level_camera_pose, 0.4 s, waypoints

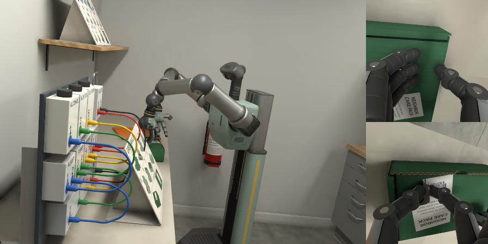R -92 509 1859, 8 97 -24, 40 -25 -88, 0, tips 0 -10 145, 23 102 129, 0 6 147, -23 101 130. L -155 508 1712, -14 99 -4, -96 -14 -26, 20, tips 0 20 145, 23 -18 146, 0 -18 147, -23 -18 146. Base. Camera 1451, 3 21 98, 99 -13 0
R477627715508597476540475412000t500500500i500500500m500500500r500500500 L461627678486599496404486474020t500500500i500500500m500500500r500500500 B500500500

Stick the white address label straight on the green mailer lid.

R477627715509597476540475412000t500528483i500494505m500460470r500494504 L461631678486599496404486475028t500500501i500494503m500493503r500488503
